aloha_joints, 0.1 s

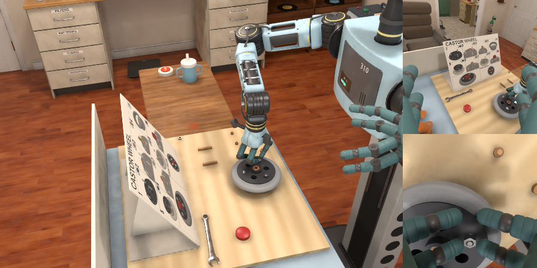R joints 80 29 -97 110 77 -81 -136, 389 -52 58, 0 0 -100, -79 -61 0, 13, tips 19 -15 109, 19 14 109, -19 15 109, -19 -14 109. L joints -4 48 72 134 -68 91 -90, 334 346 445, 78 -56 -28, -55 -83 11, 112, tips 19 66 131, 19 -66 131, -19 -66 131, -19 66 131. Torso joints 741. Base. Camera 721 883 942, -14 -78 -62, -98 21 -4
[-0.065, 0.833, 1.265, 2.346, -1.184, 1.582, -1.571, 1.00, 0.019, 0.066, 0.131, 0.019, -0.066, 0.131, -0.019, -0.066, 0.131, -0.019, 0.066, 0.131, 1.390, 0.509, -1.701, 1.911, 1.346, -1.422, -2.372, 0.11, 0.019, -0.015, 0.109, 0.019, 0.014, 0.109, -0.019, 0.015, 0.109, -0.019, -0.014, 0.109, 0.741, 0.000, 0.000, 0.000]

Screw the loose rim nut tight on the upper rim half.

[-0.065, 0.833, 1.265, 2.346, -1.184, 1.582, -1.572, 1.00, 0.019, 0.066, 0.131, 0.019, -0.066, 0.131, -0.019, -0.066, 0.131, -0.019, 0.066, 0.131, 1.389, 0.514, -1.702, 1.920, 1.337, -1.415, -2.371, 0.12, 0.019, -0.014, 0.109, 0.019, 0.014, 0.109, -0.019, 0.015, 0.109, -0.019, -0.015, 0.109, 0.741, 0.000, 0.000, 0.000]
